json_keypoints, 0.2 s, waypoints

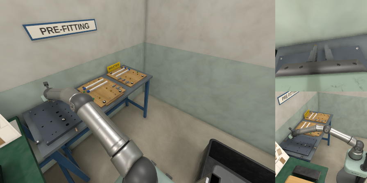R 927 39 35, 80 0 -60, -4 -100 -5, 21. Base. Camera -13 84 610, 49 -60 -63, -78 -63 0
{"arm": {"points": [831.7, 38.5, 107.1, 928.3, 59.1, 35.9, 926.7, 18.2, 33.7]}, "base": [0.0, 0.0, 0.000]}

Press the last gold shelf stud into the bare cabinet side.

{"arm": {"points": [847.9, 60.8, 89.8, 948.0, 81.4, 23.7, 947.9, 40.4, 23.4]}, "base": [0.1, -0.1, 0.000]}
